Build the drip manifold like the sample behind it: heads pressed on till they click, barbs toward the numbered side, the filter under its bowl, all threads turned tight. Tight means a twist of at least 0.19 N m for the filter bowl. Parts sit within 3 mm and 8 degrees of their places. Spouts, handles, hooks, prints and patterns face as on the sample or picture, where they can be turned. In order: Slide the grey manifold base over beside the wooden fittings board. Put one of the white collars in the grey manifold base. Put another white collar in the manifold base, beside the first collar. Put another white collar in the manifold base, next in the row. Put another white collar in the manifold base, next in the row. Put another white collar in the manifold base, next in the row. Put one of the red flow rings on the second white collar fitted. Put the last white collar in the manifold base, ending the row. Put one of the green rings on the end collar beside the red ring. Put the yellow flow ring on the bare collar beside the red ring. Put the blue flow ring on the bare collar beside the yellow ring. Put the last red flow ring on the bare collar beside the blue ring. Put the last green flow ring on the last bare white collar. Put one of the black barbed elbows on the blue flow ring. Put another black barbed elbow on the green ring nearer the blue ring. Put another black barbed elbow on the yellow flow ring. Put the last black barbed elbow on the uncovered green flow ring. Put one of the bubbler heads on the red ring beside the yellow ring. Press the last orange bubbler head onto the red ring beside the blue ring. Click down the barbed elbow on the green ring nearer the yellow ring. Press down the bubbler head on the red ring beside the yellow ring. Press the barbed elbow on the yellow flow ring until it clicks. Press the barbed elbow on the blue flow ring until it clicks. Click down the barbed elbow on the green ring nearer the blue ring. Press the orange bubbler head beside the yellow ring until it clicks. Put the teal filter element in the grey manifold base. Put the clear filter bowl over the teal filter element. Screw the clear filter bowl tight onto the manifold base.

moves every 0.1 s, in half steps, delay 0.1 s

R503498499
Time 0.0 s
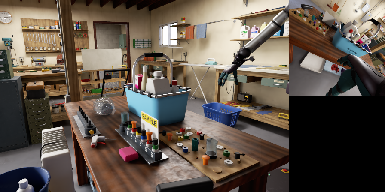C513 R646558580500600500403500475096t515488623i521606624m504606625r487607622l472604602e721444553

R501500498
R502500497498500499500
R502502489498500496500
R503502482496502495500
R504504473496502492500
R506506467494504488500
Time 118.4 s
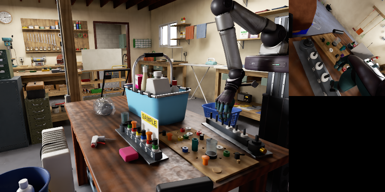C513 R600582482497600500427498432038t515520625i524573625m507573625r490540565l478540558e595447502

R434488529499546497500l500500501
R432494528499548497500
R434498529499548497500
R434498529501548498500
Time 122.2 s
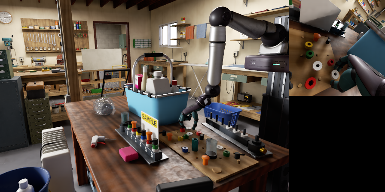C513 R558602499499600500403499525034t515521625i524570625m506569625r490540566l478540559e591463495

Ri500496500m500495500
Rt501509499i500495500m500495500
R498498503t501511499i500494500m500495500
R498492503m500495500
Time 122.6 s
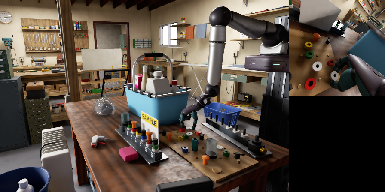C513 R558602499500600500403500525029t514520626i524565625m506563625r490540566l478540559e591463495

R502472501t500504499m500499500
R510448500t500509498i499497499m500496498
R528422498500496500500t501514497i499494498m499493497r500500497l501500498
R547408496500492500500t501518496i498493497m499492496
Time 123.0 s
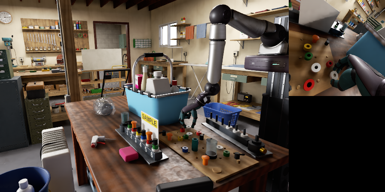C513 R558598499499600500403499525024t515524625i524563626m507563626r490540566l478540559e592459495

R573404492498486499500t501517496r500500497l501501497
R596410488499482497500r500500497
R614424486499480497500i499493498l500500498
R623438483501478498500r500500497l500500498
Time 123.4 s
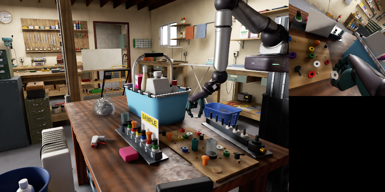C513 R568582498499600500402499518023t515525625i523563625m506562625r490540562l479540556e598443496

R625458484500478500500
R618472484498478499500r500500497l500501498
R601486487498482499500e501504491
R583492489498486499500r500501498l500501498
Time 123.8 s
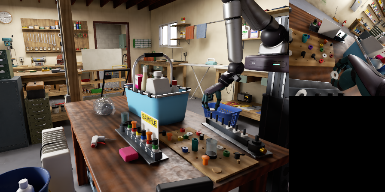C513 R589574495500600500400500506023t515525625i524563625m506562625r491540559l479541554e603436495

R558498494500490500500
R538502497500492500500
R520508499t500516496r499501499l500500499
R509514501
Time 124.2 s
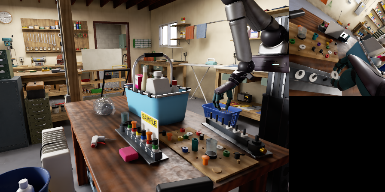C513 R601573493500600500400500498023t515525625i524563625m506562625r491541557l478542552e603438492

R503520502
R502522501r500501499
R502518501
R502512501
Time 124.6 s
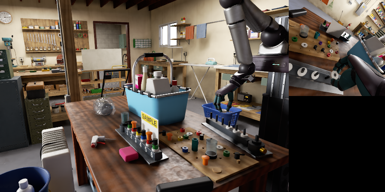C513 R602576493500600500400500498023t515525625i524563625m506562625r490542556l478542551e601442491

hold
hold
hold
hold
hold
